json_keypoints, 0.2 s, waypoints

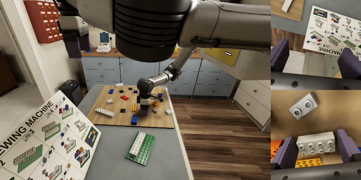R 361 -132 29, 0 0 -100, 8 100 0, 76. L 614 49 442, 0 0 -100, 0 100 0, 94. Base. Camera 437 516 549, -3 -86 -50, -100 3 0
{"right": {"points": [361.2, -132.2, 148.9, 357.0, -180.1, 29.0, 365.1, -84.9, 28.8]}, "left": {"points": [613.9, 49.2, 562.5, 613.9, 106.2, 442.5, 613.9, -7.8, 442.5]}, "base": [0.0, 0.0, 0.000]}

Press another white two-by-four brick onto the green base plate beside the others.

{"right": {"points": [361.1, -132.3, 149.1, 358.6, -160.3, 29.2, 363.3, -104.9, 29.0]}, "left": {"points": [613.9, 49.2, 562.4, 613.9, 106.2, 442.4, 613.9, -7.8, 442.4]}}
